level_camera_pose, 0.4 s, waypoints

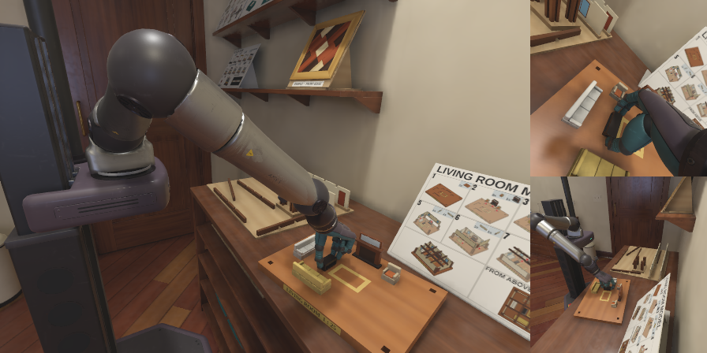R 174 413 568, 1 100 -1, 76 0 65, 52, tips 15 12 124, 24 79 126, 7 79 125, -10 43 56, -22 42 51. Base. Camera 460, 1 32 95, 100 -2 0
R543603392501600499576500565052t500500500i500500500m500500500r500500500l500500500 B500500500

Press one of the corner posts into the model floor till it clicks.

R543589401501600499577500563045t500505500i500494500m499498500r500497510l501497509
